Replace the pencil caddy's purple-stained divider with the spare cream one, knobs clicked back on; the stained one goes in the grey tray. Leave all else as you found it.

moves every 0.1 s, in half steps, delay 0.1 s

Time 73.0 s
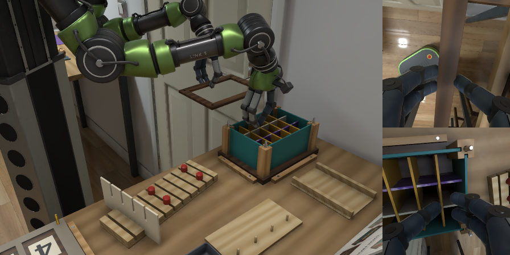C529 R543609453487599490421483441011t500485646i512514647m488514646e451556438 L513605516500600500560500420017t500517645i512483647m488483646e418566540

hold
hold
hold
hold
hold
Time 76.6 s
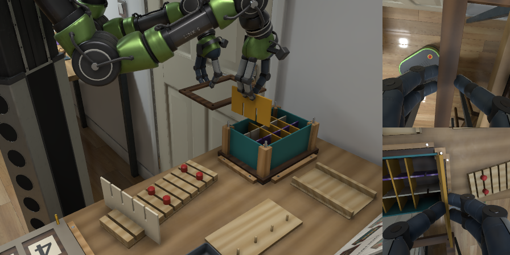C529 R534586447488599490423484439000t500492645i512508646m488508646e448557436 L513605516500600500560500420017t500518645i512484646m488484646e418566540

R364550408500488503500
R364552408500488503500
R366552409499490502500
R367554410500490500500
R366554412500490500500t500514493m500488494
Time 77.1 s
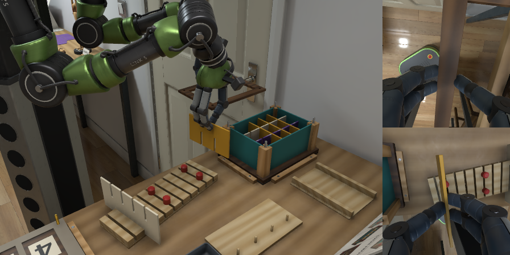C529 R504597425489599489428484432000t500492645i512508646m488508646e417567430 L513605516500600500560500420017t500518645i512484646m488484646e418566540

R366552412499490502500
R368552413499490502500
R372550414499490502500
R395556429499492502500
R433562456
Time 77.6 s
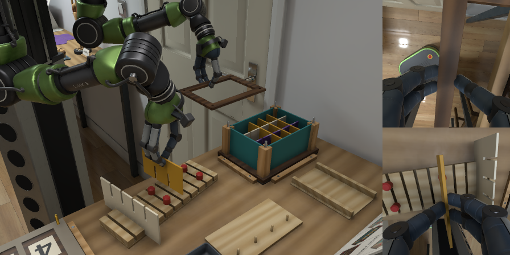C529 R478608407490599489433485427000t500492645i512508646m488508646e395567436 L513605516500600500560500420017t500518645i512484646m488484646e418566540

R467556480
R489536494
hold
hold
hold
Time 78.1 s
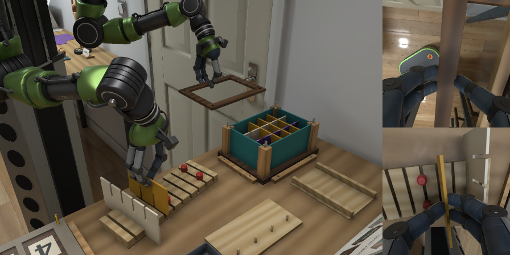C529 R474616405489599488434484427000t500492645i512508646m488508646e393567438 L513605516500600500560500420017t500518645i512484646m488484646e418566540

L497498500
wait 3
R499498502
hold
hold
R498500503502500497500
R498502503504500495500
R498510503504500495500
R499518502
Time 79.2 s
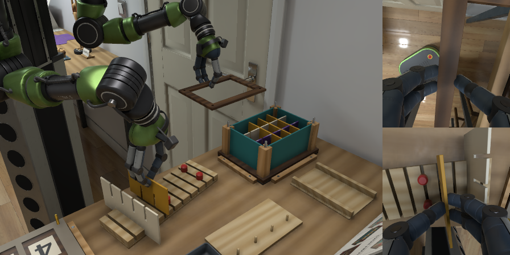C529 R474616405490599489434486427000t500492645i512508646m488508646e392567439 L513605516500600500560500420017t500518645i512484646m488484646e418566540

R497528500
R497530500
R497522500
hold
hold
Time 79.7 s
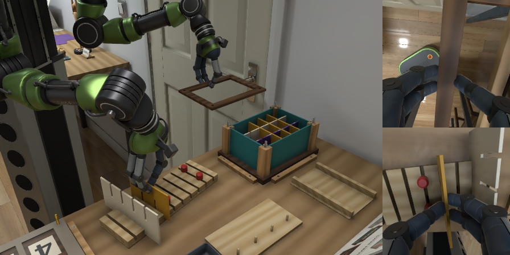C529 R474621405491599490434487427000t500492645i512508646m488508646e392567439 L513605516500600500560500420017t500518645i512484646m488484646e418566540

hold
R497500500t500510496i500491496m500491496
Rt500503499i500497499m500497499
R497502500t500499500i500501500m500501500
R497502500500498500500t500498500i500502500m500502500
R497502500500490500500t500498500i500502500m500502500
R497500498500478500500
R497498498500470500500
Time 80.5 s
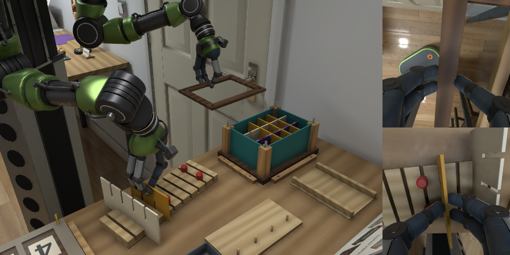C529 R474622405491599490435487426003t500490645i512510647m488510646e392567439 L513605516500600500560500420017t500518645i512484646m488484646e418566540

R496498499500468500500
R497498500500476500500
R499496502t500498500i500502500m500502500
R499484502
R500466503t500498499i500502499
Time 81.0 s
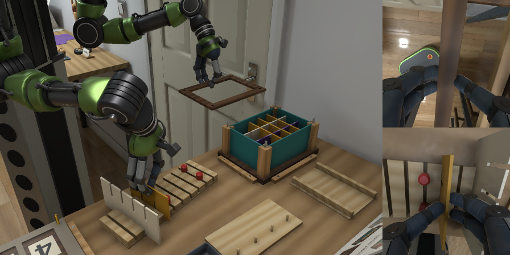C529 R474621405493599488449486415005t500489645i512511647m488511646e393567438 L513605516500600500560500420017t500518645i512484646m488484646e418566540

R508436506500502500500t500498500i500501500
R524416518500504500500t500498500i500501500m500501500
R560428544500508500500m500501500
R598458570500514500500
R624484588500518500500m500501500
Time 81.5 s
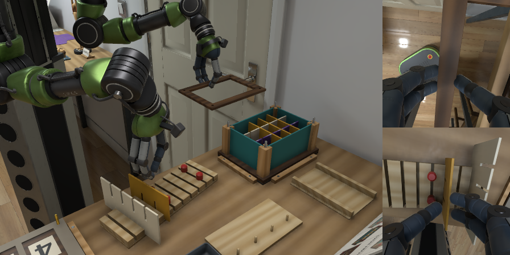C529 R480609409493599488447486416010t500486645i512513646m488513646e399568434 L513605516500600500560500420017t500518645i512484646m488484646e418566540

R635494597500520500500
R638498599500520500500
R640498600500520500500
R637498601500520500500
R637496601501520498500
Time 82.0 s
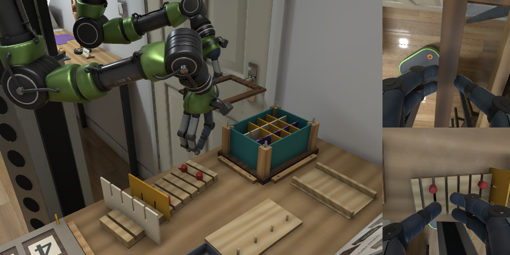C529 R505608426490599488437485424011t500485645i512513646m488514646e416567431 L513605516500600500560500420017t500518645i512484646m488484646e418566540

R638496599500520497500
R638498599500520497500
R638498599500522497500
R632500594500520497500
R611512578500516497500
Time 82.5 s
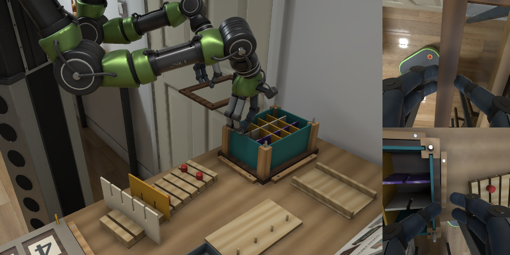C529 R537608449488599490426484435011t500485645i512513646m488514646e447558437 L513605516500600500560500420017t500518645i512484646m488484646e418566540

R582524558501512498500
R546522533
hold
R503504500500502497500
hold
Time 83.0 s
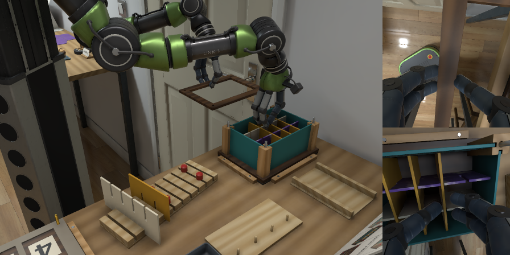C529 R551611459487599491422484440011t500485645i512513646m488514646e458551440 L513605516500600500560500420017t500518645i512484646m488484646e418566540

hold
hold
hold
hold
R497500498
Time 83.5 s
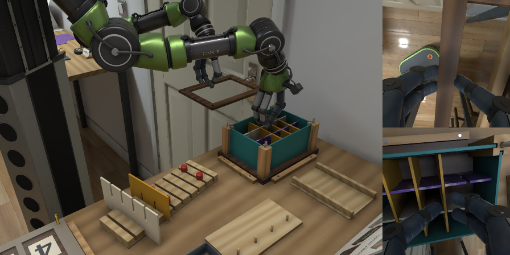C529 R551611459488599490421485440011t500485645i512513646m488514646e458551440 L513605516500600500560500420017t500518645i512484646m488484646e418566540

hold
hold
R497514498
R497528498
R497538498
R498536499500500500500t500503500i500496500m500496500
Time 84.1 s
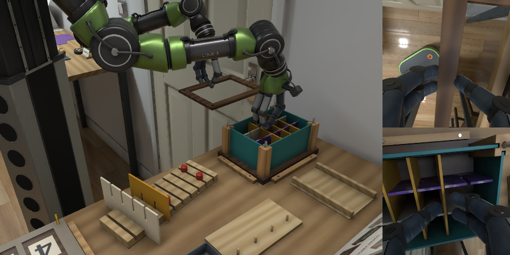C529 R551614458488599490421484440011t500485645i512513646m488514646e458551440 L513605516500600500560500420017t500518645i512484646m488484646e418566540

R498526499t500504500i500495500
R498514499m500496500
Rt500504500i500495500m500495500
R497500500t500504500i500495500m500495500
Rt500499500i500499500m500495500
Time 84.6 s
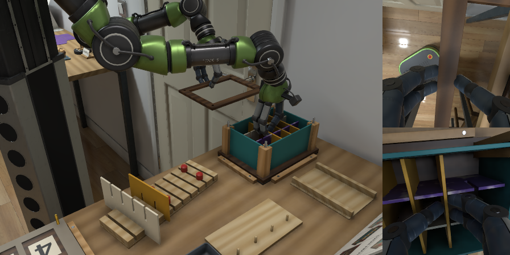C529 R551619458488599490421484440002t500490645i512509647m488509647e459550440 L513605516500600500560500420017t500518645i512484646m488484646e418566540

Rt500502499i500497499m500498499
Rt500509496i500493497m500494497
Rt500515493i500489495m500491495
R498492499t500516492i500488494m500489495
R497480498i500487494
